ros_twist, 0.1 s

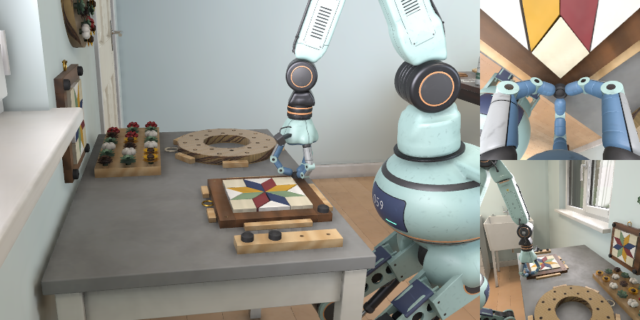R 253 -65 21, 0 0 -100, 16 -99 0, 19, tips 0 -17 130, 15 9 130, -15 9 131. Base. Camera 698 997 443, -26 -91 -32, -96 27 1

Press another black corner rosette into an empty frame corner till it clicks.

twist: {linear: {x: -0.001, y: 0.000, z: 0.033}, angular: {x: 0.00, y: 0.00, z: 0.00}}
gripper: {position: 0.004}
thumb: {thumb_x: 0.000, thumb_y: 0.000, thumb_z: 0.000}
index: {index_x: 0.000, index_y: 0.000, index_z: 0.000}
middle: {middle_x: 0.000, middle_y: 0.000, middle_z: 0.000}
cmd_vel: {linear: {x: 0.000, y: 0.000}, angular: {z: 0.00}}
